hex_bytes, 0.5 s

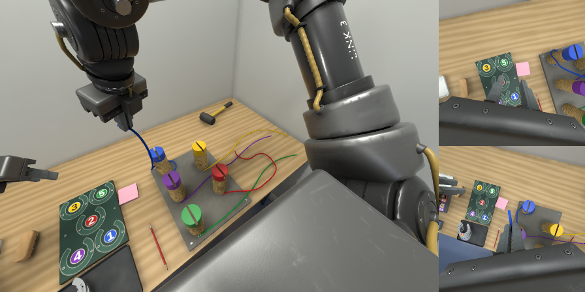R -233 234 284, -34 93 16, 43 0 91, 4. L -471 345 201, -5 91 40, 99 0 12, 33. Base. Camera 1428, 0 74 67, 100 0 0

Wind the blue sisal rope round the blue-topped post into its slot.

60ED7F8B56E07D9AC7FFFA76D049AB67580DBA4B25800800800
